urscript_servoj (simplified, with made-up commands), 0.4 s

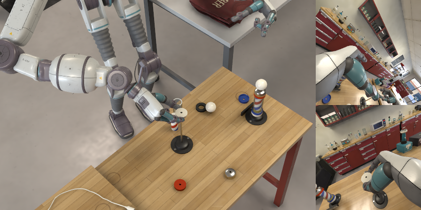R joints 58 53 -57 112 20 -35 109, 738 -120 210, 28 74 -61, 94 -34 1, 22, tips 21 29 153, 22 87 155, 9 55 79. L joints 17 30 15 118 88 -46 39, 634 275 364, 26 -96 -10, -97 -26 -2, 83, tips 21 14 152, 22 -125 154, 8 -54 93. Torso joints 486. Base. Camera 1676 -664 1565, -57 28 -77, 51 86 -6
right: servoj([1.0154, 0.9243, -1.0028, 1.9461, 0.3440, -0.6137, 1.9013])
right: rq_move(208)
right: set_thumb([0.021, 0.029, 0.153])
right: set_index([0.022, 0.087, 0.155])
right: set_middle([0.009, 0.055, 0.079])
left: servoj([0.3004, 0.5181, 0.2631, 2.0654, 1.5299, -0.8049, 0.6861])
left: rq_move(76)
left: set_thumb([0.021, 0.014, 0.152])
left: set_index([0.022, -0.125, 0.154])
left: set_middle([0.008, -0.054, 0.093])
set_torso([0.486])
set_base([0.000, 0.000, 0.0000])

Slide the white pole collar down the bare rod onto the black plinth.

right: servoj([0.9845, 0.9159, -0.9956, 1.9226, 0.3193, -0.5857, 1.9014])
right: rq_move(241)
right: set_thumb([0.023, 0.046, 0.149])
right: set_index([0.024, 0.069, 0.151])
left: set_thumb([0.021, 0.013, 0.152])
left: set_index([0.022, -0.130, 0.153])
left: set_middle([0.008, -0.054, 0.094])
